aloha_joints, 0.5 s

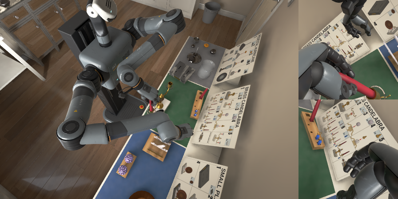R joints 95 81 -94 112 102 -39 3, 600 -181 223, 0 0 -100, 71 70 0, 38, tips 17 20 123, 26 74 125, 6 74 125, -13 40 66. L joints 117 29 -80 124 81 -98 127, 386 -127 297, 6 5 -100, -99 -15 -7, 9, tips 17 -34 123, 25 -60 124, 6 -58 125, -14 -43 56. Torso joints 601. Base. Camera 539 -428 996, -21 40 -89, 88 47 0
[2.045, 0.504, -1.400, 2.172, 1.420, -1.706, 2.212, 0.09, 0.017, -0.034, 0.123, 0.025, -0.060, 0.124, 0.006, -0.058, 0.125, -0.014, -0.043, 0.056, 1.656, 1.414, -1.647, 1.961, 1.774, -0.687, 0.059, 0.39, 0.017, 0.020, 0.123, 0.026, 0.074, 0.125, 0.006, 0.074, 0.125, -0.013, 0.040, 0.066, 0.601, 0.000, 0.000, 0.000]

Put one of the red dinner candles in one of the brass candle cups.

[2.044, 0.504, -1.401, 2.172, 1.419, -1.705, 2.212, 0.22, 0.017, -0.027, 0.123, 0.026, -0.067, 0.124, 0.006, -0.067, 0.125, -0.013, -0.042, 0.056, 1.656, 1.414, -1.646, 1.961, 1.774, -0.688, 0.058, 0.39, 0.017, 0.020, 0.123, 0.026, 0.074, 0.125, 0.006, 0.074, 0.125, -0.013, 0.040, 0.066, 0.601, 0.000, 0.000, 0.000]
